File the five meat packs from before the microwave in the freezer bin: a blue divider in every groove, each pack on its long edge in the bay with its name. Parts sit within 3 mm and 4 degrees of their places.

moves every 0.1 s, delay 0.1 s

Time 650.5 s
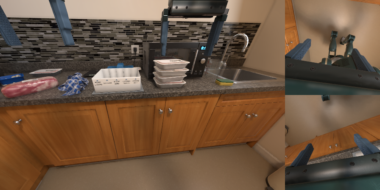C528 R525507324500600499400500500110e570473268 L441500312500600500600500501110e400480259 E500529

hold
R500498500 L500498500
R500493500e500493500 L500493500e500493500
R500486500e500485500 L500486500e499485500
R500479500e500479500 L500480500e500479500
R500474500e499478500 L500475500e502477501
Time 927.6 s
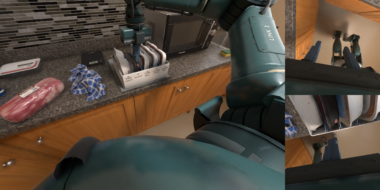C548 R489560356500600500590500544000e562510338 L407533261500600500587500549060e376503198 E471549

R500528501
R500522502
R499515503
R498507504e497500501
R497503506e497497500
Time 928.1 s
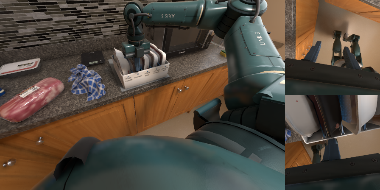C548 R489570357500600500590500544000e562514339 L407533261500600500587500549060e376503197 E471549

R497500506
R497500506
R498500504
R498500503
R499500502
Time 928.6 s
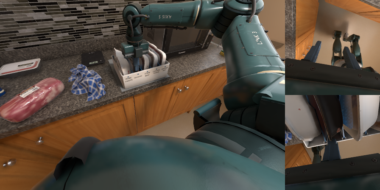C548 R487571359500600500590500544000e560514340 L407534261500600500587500549060e376503198 E471549

R500500501
R502499497
R503496494
R504485493
R503473493
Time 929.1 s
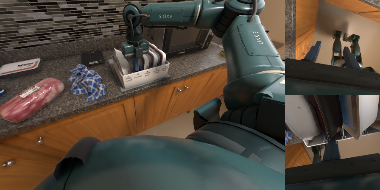C548 R488571358500600500590500544000e561513339 L407534261500600500587500549060e376503197 E471549

R502463496
R501462498
R500469499
R500480500
R500491500
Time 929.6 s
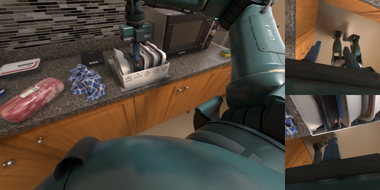C548 R489553356500600500590500544000e561507337 L407534261500600500587500549060e376503198 E471549

R500497500
hold
hold
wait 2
B501500500
B510499500
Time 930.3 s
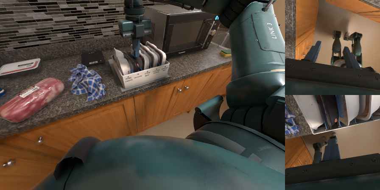C548 R489551356500600500590500544000e561507337 L407534261500600500587500549060e376503198 E471549

B524498500
B540497500
R499502504499500500500 B550496500
R499501502 B552496500
B546496500
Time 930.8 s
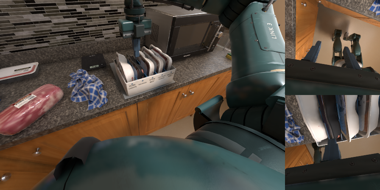C548 R489551357500600500590500544000e562507334 L407534261500600500587500549060e377503195 E471549

B535497500
B518498500
hold
hold
hold
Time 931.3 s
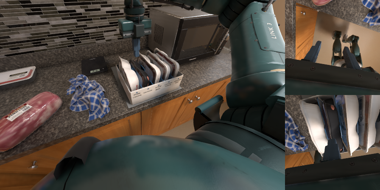C548 R489551357500600500590500544000e560507337 L407533262500600500587500549060e375503198 E471549

hold
hold
hold
R502498506502500501500
R504495514504500502500
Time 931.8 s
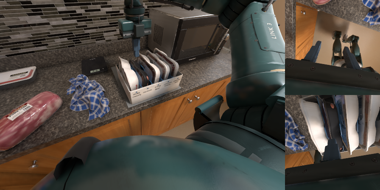C548 R489551357500600500590500544000e561507337 L407534261500600500587500549060e376503198 E471549

R508491526507500503500
R511487537510500505500
R513485542512500505500
R513485541512500505500
R509489531509500504500
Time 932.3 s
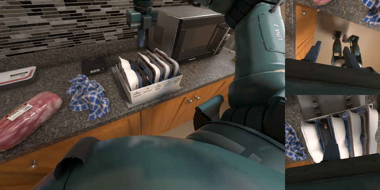C548 R494545376491598518590500544000e566507336 L407534261500600500587500549060e376503197 E471549

R506493519506501503500
R503496509
hold
hold
hold
hold
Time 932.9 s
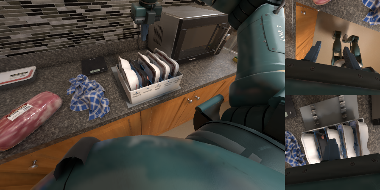C548 R496543381489597523590500543000e567508335 L407534261500600500587500549060e376503197 E471549

hold
R500501499
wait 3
R504502505499500499500
R509505512496500498500
R516509524493499497500
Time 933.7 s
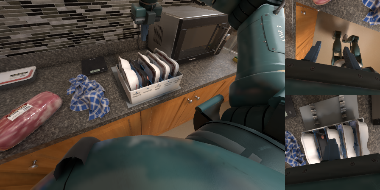C548 R496543381489597523590500543000e567508336 L407534261500600500587500549060e376503198 E471549

R522513533490499496500
R525516537489500495500
R524518536490500495500
R521520530492500495500
R516522522494500496500
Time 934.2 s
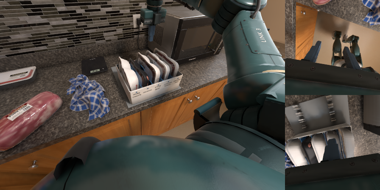C548 R507550398496600506590501544000e557511339 L407534261500600500587500549060e376503197 E471549

R509524513497500498500
R503526507499500499500
R501527503
R500527501
R501524499
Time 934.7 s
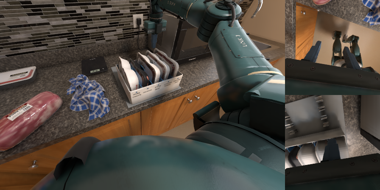C548 R511563405500600500590500544000e551518342 L407534261500600500587500549060e376503197 E471549

R501520498
R502512497
R502504495
R503500494e508495498
R504500494
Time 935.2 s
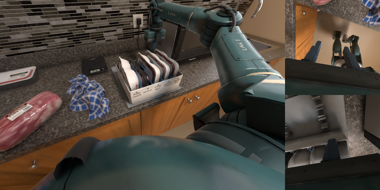C548 R512571403500600500590500544000e557520342 L407534261500600500587500549060e376503197 E471549

R504500493
R504501494
R503501495
R502500496
hold
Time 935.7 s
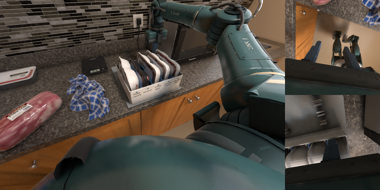C548 R513571401500600501590500544000e560520341 L407534261500600500587500549060e376503197 E471549

hold
R500501501
R499500504
R496499508
R492498510
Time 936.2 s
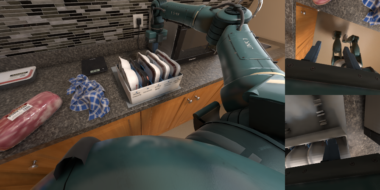C548 R513571401500600500590500544000e557520342 L407533261500600500587500549060e376503198 E471549

R485498506
R478499498
R473499492
R472500489
R479500491
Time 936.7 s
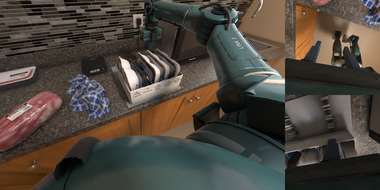C548 R504570402500600500590500544000e550520343 L407533261500600500587500549060e376503197 E471549

R486500494
hold
R498500499
hold
hold
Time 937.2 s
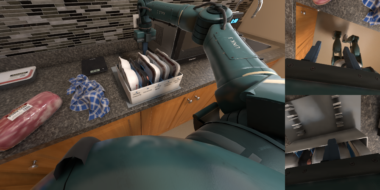C548 R498570399500600500590500544000e547519343 L407533261500600500587500549060e376503198 E471549

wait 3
R500500499
R501500498
R502500497
R502501495
R502502494
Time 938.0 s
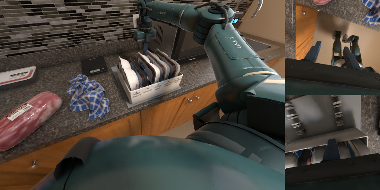C548 R498570398500600500590500544000e549519343 L407533261500600500587500549060e376503197 E471549

R503502494
R503501494
R504501494
R503502494
R503502495
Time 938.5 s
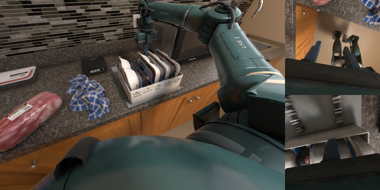C548 R500571395500600501590500544000e554519342 L407534261500600500587500549060e376503197 E471549

hold
hold
R500501501
R499500503
R497499507
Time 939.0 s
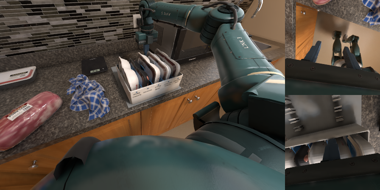C548 R500571395500600500590500544000e553519342 L407534261500600500587500549060e376503197 E471549

R493498509499500500500
R483499503
R474499494
R471499488
R473500486
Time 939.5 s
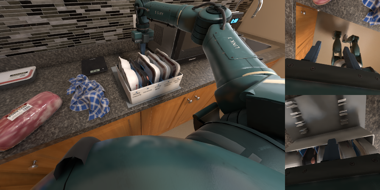C548 R493570396500600499590500544000e546519343 L407533261500600500587500549060e376503197 E471549

R483501488
R494501491
R500501494
R502501494
R503501494
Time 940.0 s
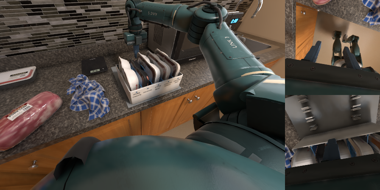C548 R486571390500600500590500544000e545519343 L407533261500600500587500549060e376503197 E471549

R503502494
R503502495
hold
hold
hold
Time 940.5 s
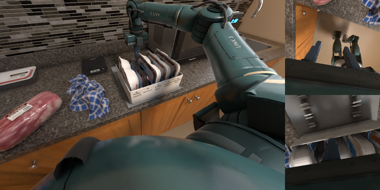C548 R487571388500600500590500544000e547518342 L407534261500600500587500549060e376503197 E471549

R499501502
R497500505
R493499507
R488498507
R479498499
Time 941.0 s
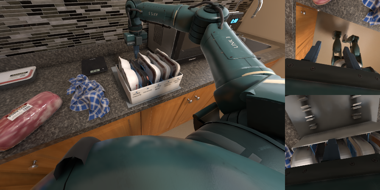C548 R485571390500600499590500544000e544519343 L407533261500600500587500549060e376503197 E471549

R471499490
R468500485
R468500485
R468500485
R470500485
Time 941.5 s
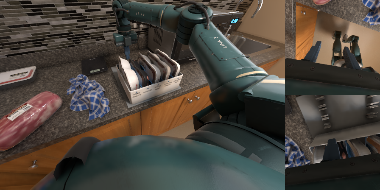C548 R470570384500600500590500544000e530519341 L407533261500600500587500549060e376503197 E471549

R478501487
R486501490
R495501492
R500501493e506495500
R503501494
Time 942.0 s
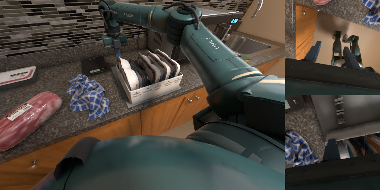C548 R461570379500600500590500544000e526519340 L407533261500600500587500549060e376503197 E471549

R504502494
R503502495
R502501496
hold
hold
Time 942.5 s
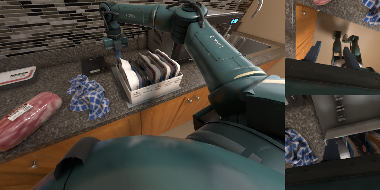C548 R463571376500600500590500544000e529517341 L407534261500600500587500549060e376503197 E471549

R500500502
R498496505
R498485505
R498472504
R501462500
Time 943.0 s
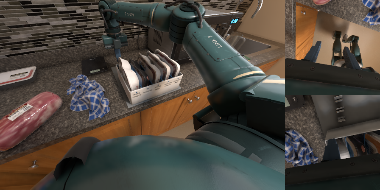C548 R462569378500600499590500544000e527517340 L407534261500600500587500549060e376503197 E471549

R506461495501500500511
R515467487502500501500
R524476479503500502524
R532484471504500502500
R537489466505500502520
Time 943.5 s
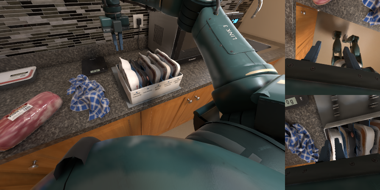C548 R468551373498600503590500544017e535508339 L407534261500600500587500549060e376503197 E471549

R540491463505500502500
R541492462505500502518e556495489
R540492463505500502500e552497486
R540492463505500502517e549501485
R540492463504500502500e546505484
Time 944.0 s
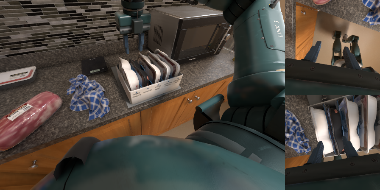C548 R488546354494599513590500544051e564505335 L407534261500600500587500549060e376503197 E471549

R541492462504500502516e544507482
R539493463504500502500e541509480
R536493466504500502508
R528495474503500501500
R518497484502500501500
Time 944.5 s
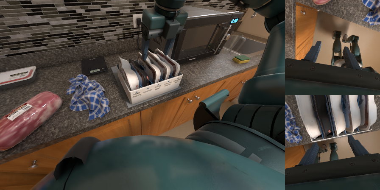C548 R509541336489597522590500544080e587508326 L407533261500600500587500549060e376503198 E471549

R508499492
hold
hold
hold
R499502500498500499494
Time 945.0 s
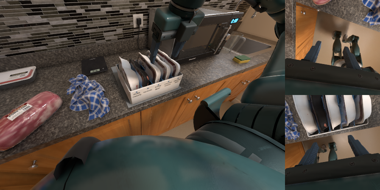C548 R514541331488597523590500544080e592510323 L407533261500600500587500549060e376503197 E471549

R496505499497500499478
R492509498496500498500
R489512498495500497470
R487514497493500496500
R487515497493500497470
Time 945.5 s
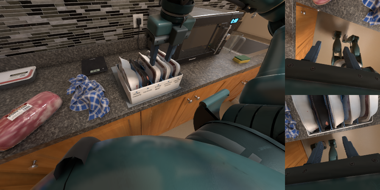C548 R509545330493599515590500544042e586509326 L407533261500600500587500549060e376503198 E471549

R487515497493501497500
R487514497493501497475
R487515496493500497500
R489517497494500497485
R492520498495500498500e490501506
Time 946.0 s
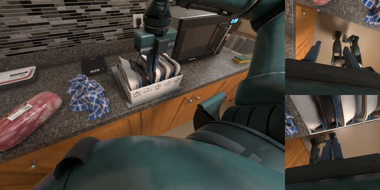C548 R504553328499600504590500543002e579508330 L407533261500600500587500549060e376503198 E471549

R494522499497500499500
R497524500
R499527501
R500528501500500500500
R500526501
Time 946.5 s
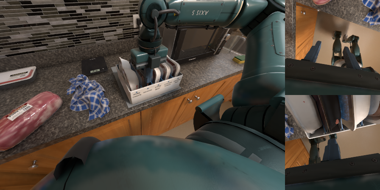C548 R501567328500600500590500543000e576512334 L407534261500600500587500549060e376503197 E471549

R498517503
R497508506
R497502506
R497500506
R497500506
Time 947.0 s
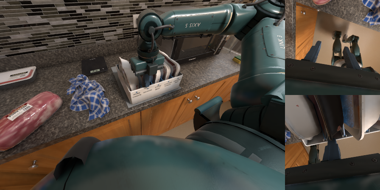C548 R500572330500600500590500543000e575514335 L407534261500600500587500549060e376503197 E471549

R498500506
R498500505
R499500504
hold
hold
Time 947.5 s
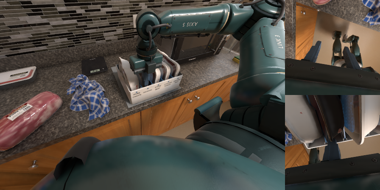C548 R499572332500600500590500544000e574515335 L407534261500600500587500549060e376503198 E471549

hold
hold
hold
hold
hold
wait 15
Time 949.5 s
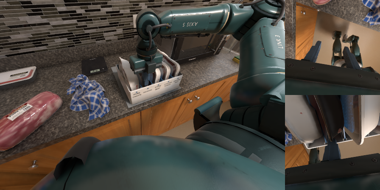C548 R499572332500600500590500544000e574515335 L407534261500600500587500549060e376503198 E471549

hold
hold
hold
hold
hold
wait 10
